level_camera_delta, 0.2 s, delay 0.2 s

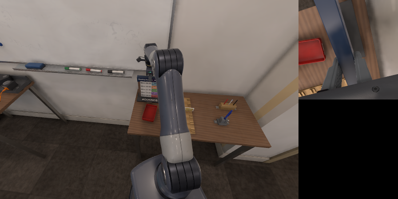R 9 556 690, 0 100 7, 10 -7 99, 23. Base. Camera 772, 0 75 66, 100 0 0

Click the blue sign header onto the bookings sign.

R500505502492500500478 B500500500
